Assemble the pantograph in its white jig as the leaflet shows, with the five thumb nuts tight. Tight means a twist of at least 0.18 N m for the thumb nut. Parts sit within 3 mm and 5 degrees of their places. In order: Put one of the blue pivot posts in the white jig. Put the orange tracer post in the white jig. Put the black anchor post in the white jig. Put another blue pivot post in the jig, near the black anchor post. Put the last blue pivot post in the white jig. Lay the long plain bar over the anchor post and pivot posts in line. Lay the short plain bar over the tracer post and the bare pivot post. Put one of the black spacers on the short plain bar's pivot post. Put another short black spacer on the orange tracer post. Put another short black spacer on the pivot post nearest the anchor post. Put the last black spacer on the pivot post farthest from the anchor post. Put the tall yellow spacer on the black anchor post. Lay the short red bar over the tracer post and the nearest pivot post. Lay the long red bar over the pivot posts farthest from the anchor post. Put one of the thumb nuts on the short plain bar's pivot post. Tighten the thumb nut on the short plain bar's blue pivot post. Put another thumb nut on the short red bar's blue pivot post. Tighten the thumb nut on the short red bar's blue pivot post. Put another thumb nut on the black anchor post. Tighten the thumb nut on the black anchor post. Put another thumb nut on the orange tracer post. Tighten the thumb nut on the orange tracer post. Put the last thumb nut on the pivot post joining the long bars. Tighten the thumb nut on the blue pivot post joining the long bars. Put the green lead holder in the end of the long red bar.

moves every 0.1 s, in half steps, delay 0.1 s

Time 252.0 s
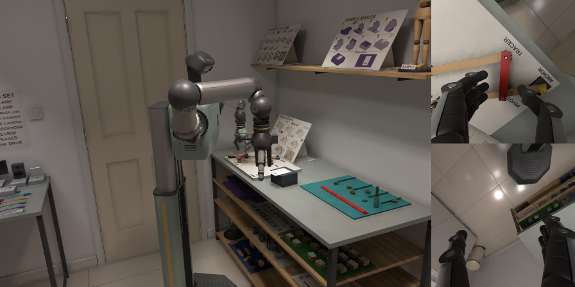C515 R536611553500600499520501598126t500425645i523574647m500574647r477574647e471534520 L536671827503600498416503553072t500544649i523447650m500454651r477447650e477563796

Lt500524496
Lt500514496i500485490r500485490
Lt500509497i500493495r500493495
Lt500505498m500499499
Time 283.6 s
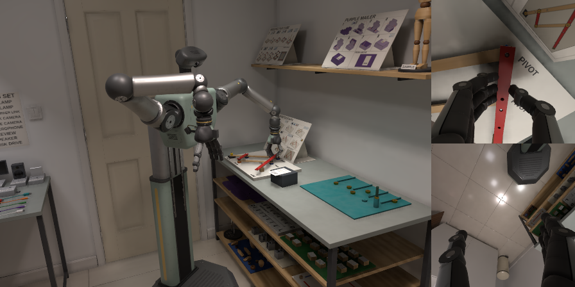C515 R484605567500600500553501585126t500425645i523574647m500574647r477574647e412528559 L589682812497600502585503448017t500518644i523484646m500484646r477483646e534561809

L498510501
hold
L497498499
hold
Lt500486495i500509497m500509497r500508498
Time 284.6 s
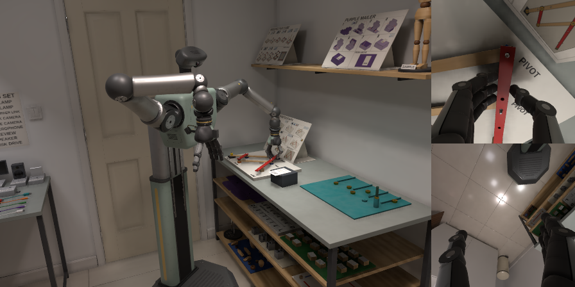C515 R484605567500600500553501585126t500425645i523574647m500574647r477574647e412528559 L590684812497600502585504448020t500520645i523483647m500482646r477482647e535562808

Lt500503500i500497500m500497500r500497500
Lt500507500i500492500m500493500r500494500
Lt500507500i500493500m500494500
Lt500504500
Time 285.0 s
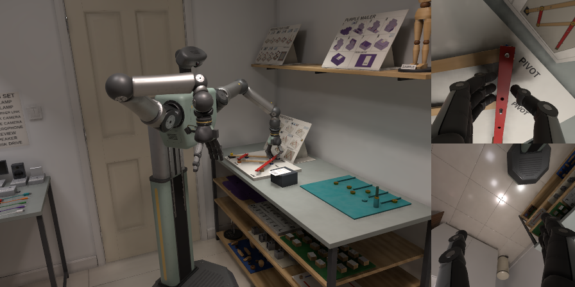C515 R484605567500600500553501585126t500425645i523574647m500574647r477574647e412528559 L590684812497600502585503448028t500524645i523478647m500478646r477478647e535562808

Lr500498500
Lm500499500
L497494499t500502500i500498500m500498500r500498500
L497480499m500497500r500497500
L497462499m500498500
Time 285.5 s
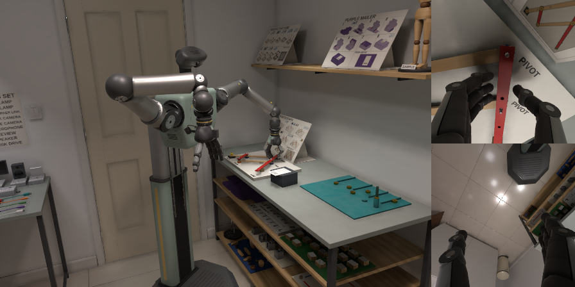C515 R484605567500600499553501585126t500425645i523574647m500574647r477574647e412528559 L590682812497600502585504448036t500527645i523474647m500474647r477474647e535561809

L498452501
L498452501t500501500
L497468499
L497488499
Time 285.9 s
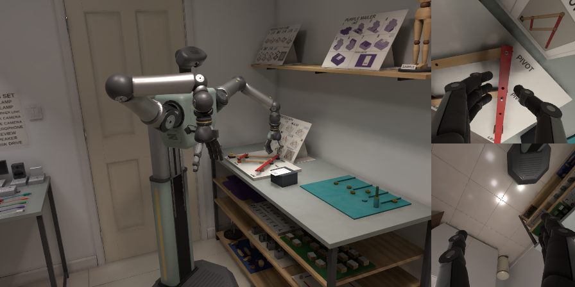C515 R484605567500600499553501585126t500425645i523574647m500574647r477574647e412528559 L590673811497600502585503448038t500528645i523473647m500473647r477473647e531556809

hold
hold
hold
hold
B504499498
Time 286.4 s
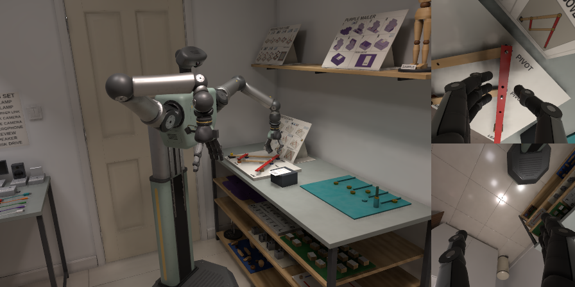C515 R484605567500600499553501585126t500425645i523574647m500574647r477574647e412528559 L590674812497600502585503448038t500529645i523473647m500473647r477473647e531556809

B512496494
B522493490
B531490487
B538487483
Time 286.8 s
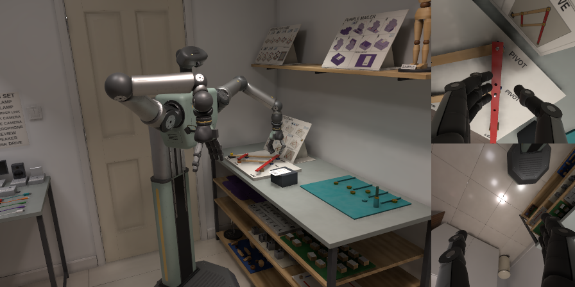C515 R485604562500600499555501584126t500425645i523574647m500574647r477574647e414528553 L596674804497600501584503446038t500529645i523473647m500473647r477473647e540556800

B544485480
B550483477
B556481475
B560480473
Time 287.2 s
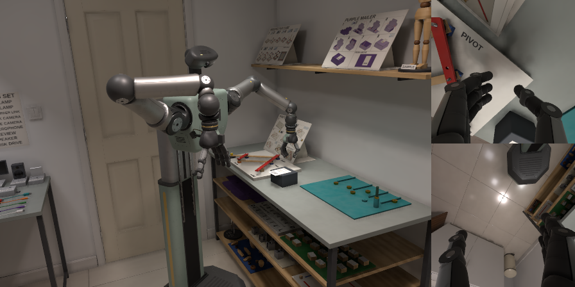C515 R491605543500600499560501580126t500425645i523574647m500574647r477574647e419528538 L616674778497600502581503441038t500529645i523473647m500473647r477473647e562556776

B561479472
B562478471
B563478471
B560480472
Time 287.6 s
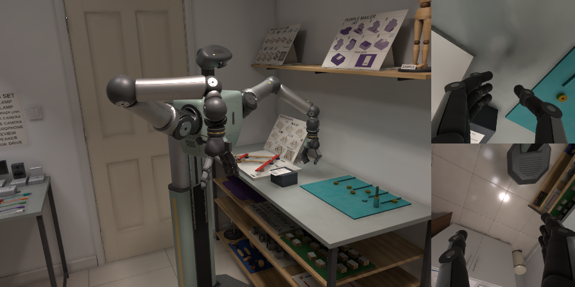C515 R496605517499600500567501575126t500425645i523574647m500574647r477574647e423528519 L641674740497600502576504435038t500529645i523473647m500473647r477473647e586556744

B558480473
B553482475
B549483477
B543486480
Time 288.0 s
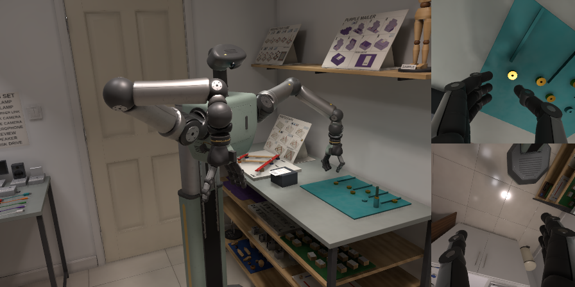C515 R498605494499600500572501569126t500425645i523574647m500574647r477574647e426528502 L660674705497600502570504429038t500529645i523473647m500473647r477473647e605556714

B536488484
B527491488
B519494491
B510497495
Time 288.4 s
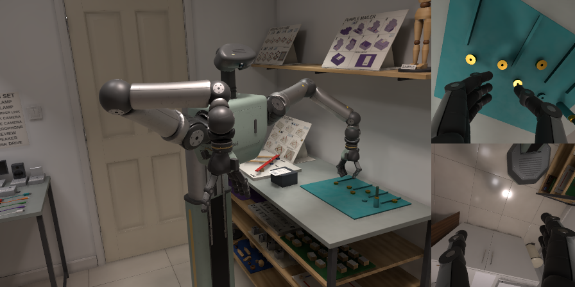C515 R499605479499600500575500566126t500425645i523574647m500574647r477574647e426529493 L670673683497600503567504426038t500529645i523473647m500473647r477473647e615556698

hold
hold
hold
hold
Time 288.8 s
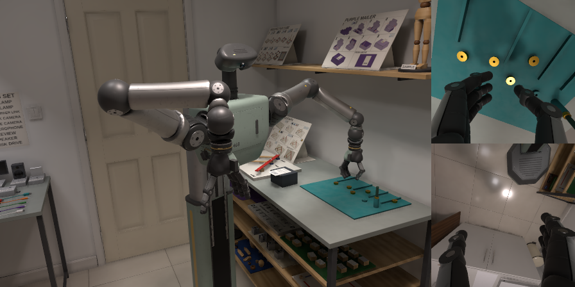C515 R498605479500600500576501565126t500425645i523574647m500574647r477574647e427528493 L671673682498600502566503425038t500529645i523473647m500473647r477473647e615556697

hold
hold
hold
hold
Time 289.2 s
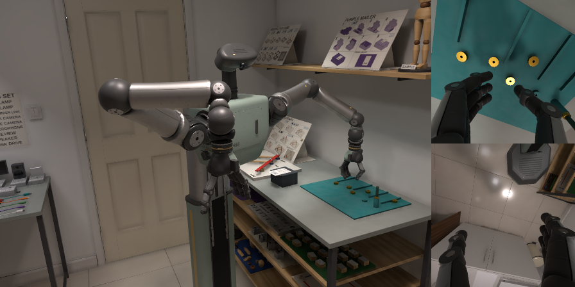C515 R499605478499600500576501565126t500425645i523574647m500574647r477574647e427528492 L672674681497600502566504425038t500529645i523473647m500473647r477473647e615556697

L521502493499490498500i500501500
L547506482499480498500t500499500m500501500r500501500
L561512476499476498500
L564518477499474496500
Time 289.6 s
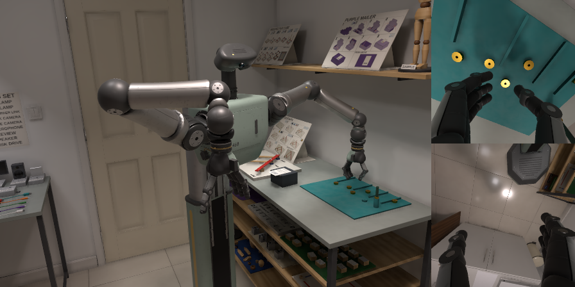C515 R498605479500600500576501565126t500425645i523574647m500574647r477574647e427528493 L676674680498600502572503430038t500529645i523474647m500473647r477473647e618560695

L557526481499476496500
L544530486499480496500
L524532490499488498500
L509528497
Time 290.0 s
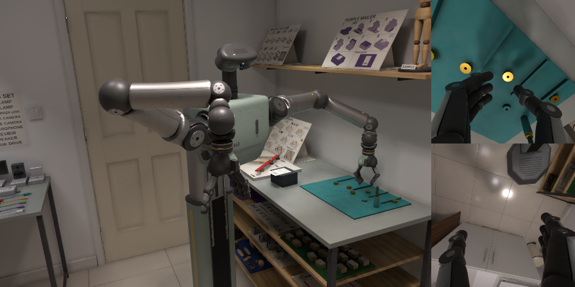C515 R499605479499600500576501565126t500425645i523574647m500574647r477574647e427528493 L689680676500600500583501444036t500528645i523474647m500474647r477474647e625571688

L500516500501498497500
L498504501
hold
hold
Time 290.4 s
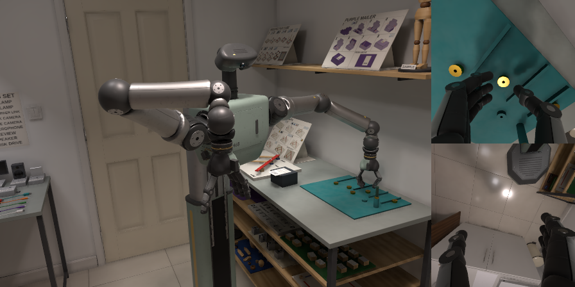C515 R499605479500600500576501565126t500425645i523574647m500574647r477574647e427528493 L691684675500600501584500446036t500528645i523474647m500474646r477474647e627574686

L496514499
L496528499501502502500
L497530499
L499522498
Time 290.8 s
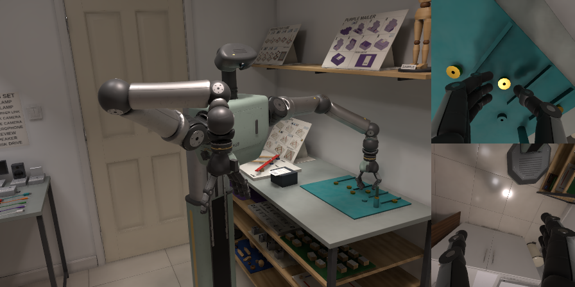C515 R499605479499600500576501565126t500425645i523574647m500574647r477574647e427528493 L690689675499600501584501446036t500528645i523474647m500474647r477474647e628577684

L497512499
L496504499
hold
hold
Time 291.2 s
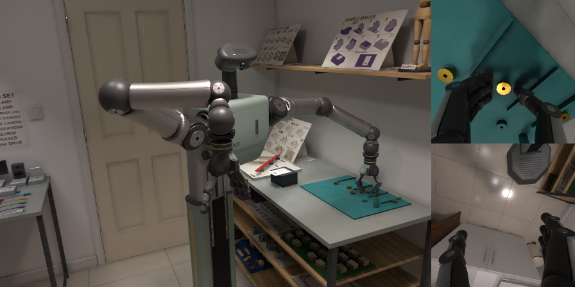C515 R499605479499600500576501565126t500425645i523574647m500574647r477574647e427528493 L690691675499600501584501445036t500528645i523474647m500474646r477474647e628578684

L498498501t500499500i500502500m500502500r500502500
Lt500495500i500506500m500505500r500505500
Lt500492500r500509500
Lt500495500i500506500m500505500r500505500
Lt500495500i500506500m500505500r500505500
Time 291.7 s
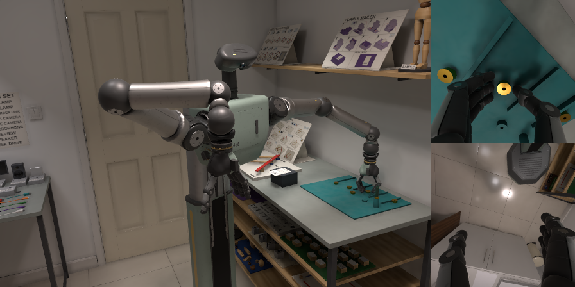C515 R499605479499600500576501565126t500425645i523574647m500574647r477574647e427528493 L690691675500600501584501445030t500525645i523478647m500478647r477478647e628579684

Lt500495500m500505500r500504500
Lt500498500i500501500m500501500r500501500
Lt500494498i500502499m500502499r500503499
Lt500489496i500504498m500505498r500504498
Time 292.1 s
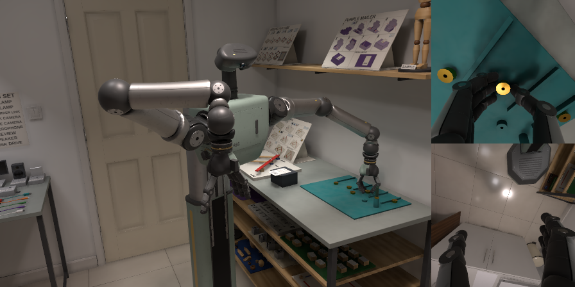C515 R499605479499600500576501565126t500425645i523574647m500574647r477574647e427528493 L690691675500600501584501445024t500521645i523483647m500480647r477483647e628579684

Lt500488495i500505498m500507497r500505498
L498496501t500489496i500505498m500510497r500505498
L498484501t500491497m500512497r500504499
L498468501t500493498
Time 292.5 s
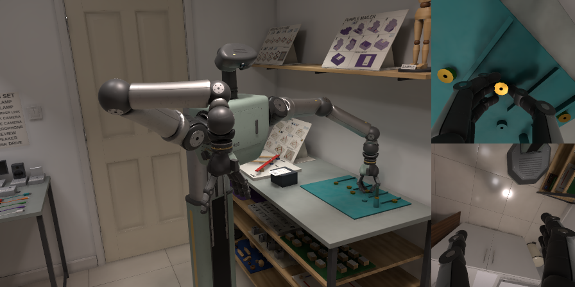C515 R499605479499600500576501565126t500425645i523574647m500574647r477574647e427528493 L690691675500600501584501445021t500517643i523487645m500478647r477487645e628579684

L496446499m500514496
L496428499t500493498i500501500
L496430501
L498444501
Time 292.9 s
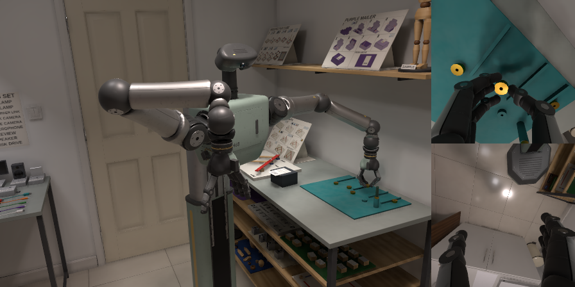C515 R499605479499600500576501565126t500425645i523574647m500574647r477574647e427528493 L690681675500600501584501446021t500517644i523489644m500478647r477489644e626573687

L498468501t500493498m500513496
Lr500500501
Lt500494498i500500501m500512496
Li500499501m500511497r500499501
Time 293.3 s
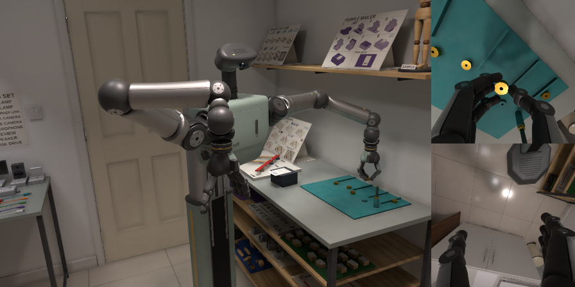C515 R499605479499600500576501565126t500425645i523574647m500574647r477574647e427528493 L690674675500600501584501445021t500517644i523489644m500478647r477489645e625570688

Lt500496499m500509498
Lt500497499i500499500r500498500 B498501507
Li500498500 B494503518
Lt500498499m500508497 B489506532
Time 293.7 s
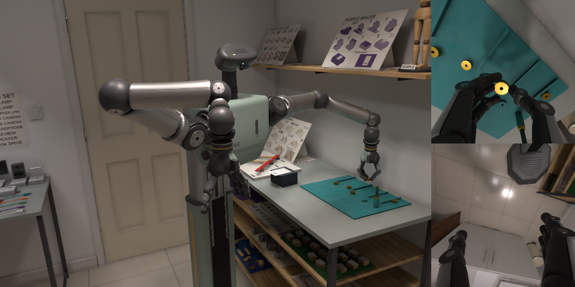C515 R500605479500600500575500566126t500425645i523574647m500574647r477574647e429528492 L689674678499600501585501447022t500518645i523489645m500478648r477488645e623570692

Li500498501r500499501 B485508543
Lt500496499i500500501m500509497 B481510553
Lt500493498i500501500m500510497r500501500 B478511563
Lt500492497i500502499 B475512570
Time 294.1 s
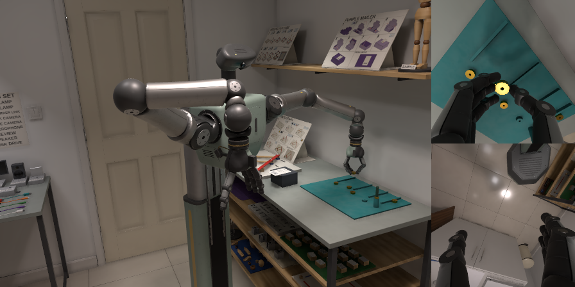C515 R516605488500600500565500576126t500425645i523574647m500574647r477574647e446529491 L676674711499600501591501459022t500519645i523487646m500480647r477487646e606570719

Lt500492498 B474512574
L497496497t500493498 B473513577
Lt500494498 B474512577
Lm500508498 B475512573
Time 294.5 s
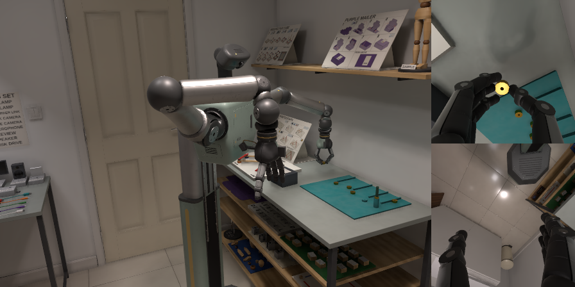C515 R536605504500600500549501587126t500425645i523574647m500574647r477574647e464528492 L649674754499600501597501478021t500518645i523488645m500479647r477488645e583570744

Lt500495499i500499501 B476511568
Lt500496499 B479510561
Lr500499500 B482509552
Lm500508498 B486508542
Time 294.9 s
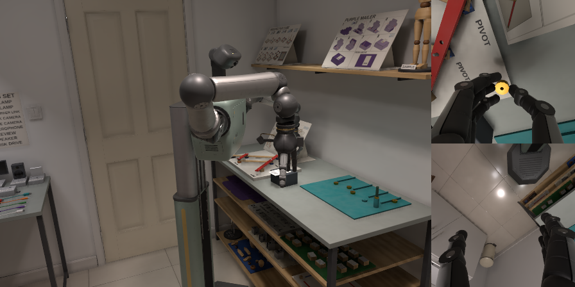C515 R554605526500600499528501596126t500425645i523574647m500574647r477574647e489528499 L608674795499600500600501500022t500519645i523488646m500479647r477488645e543570772

Lt500497499i500499500m500507498 B490505530
B495503517
Lt500498499r500499500
Lm500508497
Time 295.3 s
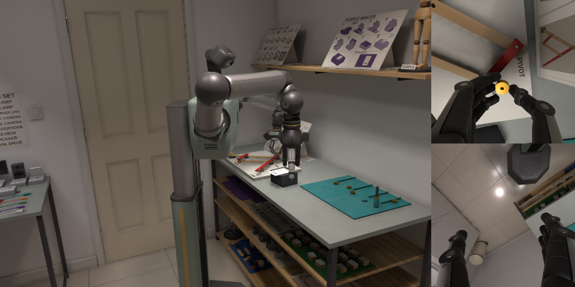C515 R559605534500600499520501598126t500425645i523574647m500574647r477574647e494528501 L593674806499600500600501508022t500519645i523487646m500479647r477487645e533570777

Lt500496499m500509497
Lt500494498i500501499r500501500
Lt500492498i500502500r500502500
Lm500509498
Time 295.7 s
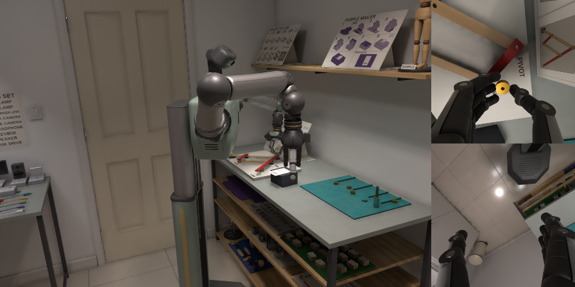C515 R560605534500600499520501598126t500425645i523574647m500574647r477574647e494528501 L593674806499600501600501508022t500520645i523487646m500480647r477487645e533570777

Li500501500
Lt500494498m500508498
Lt500497499i500499500m500508498r500499500
Lt500498499i500498500m500507498r500498500
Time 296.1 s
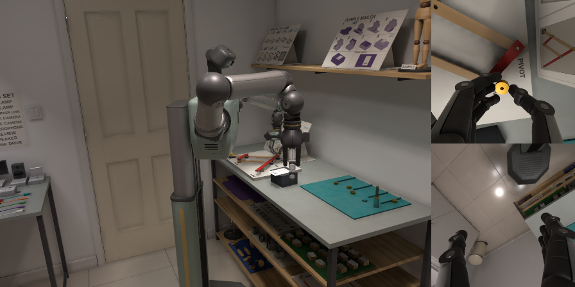C515 R560605534500600499520501598126t500425645i523574647m500574647r477574647e494528501 L593674806499600501600501508022t500518645i523488645m500479647r477488645e533570777

L495494497500496500500t500499499m500506498
L491490497500484500500i500498501r500498501
L488488496500474500500t500496499i500499501m500507498
L485492492500468500500t500493498i500501500m500508498r500501500
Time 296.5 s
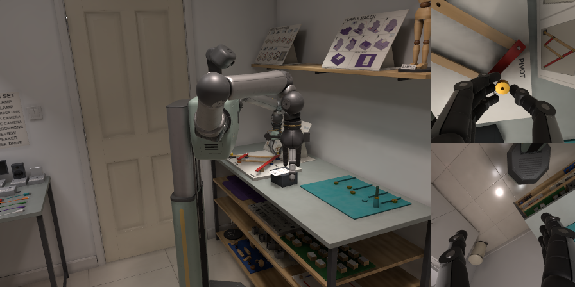C515 R560605534500600499520501598126t500425645i523574647m500574647r477574647e494528501 L592673806499600501599501516023t500520645i523486646m500480647r477486646e532568777

L484496490500466500500t500492497i500503499m500509497r500503499
L483498493500466500500i500502499r500502499
L483496493499464498500t500494498m500508498
L485498492499464498500
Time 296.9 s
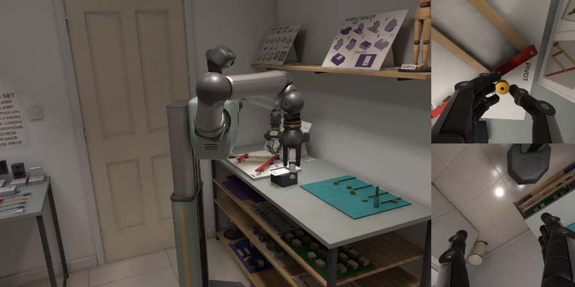C515 R560605534500600499520501598126t500425645i523574647m500574647r477574647e494528501 L589673805499600500592501540021t500518645i523488645m500480647r477488645e529566778

L485496492500464500500t500495499m500509497
L482498491500464500500
L482498491502464499500
L485500492502466499500m500508497
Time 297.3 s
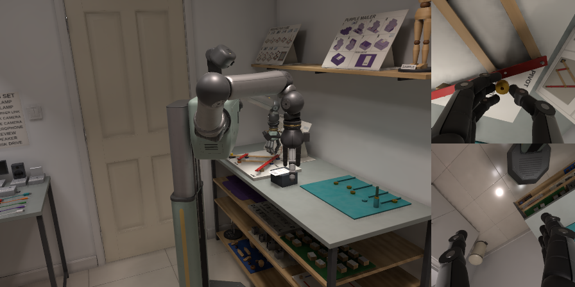C515 R560605534500600499520501598126t500425645i523574647m500574647r477574647e494528501 L586673803499600500580500561022t500519645i523488645m500480647r477488645e527564778

L485502492500466500500t500495498i500499500m500507498
L485504494500468500500r500499500
L488508496500472500500t500496498
L490516495500482500500t500496499m500508498
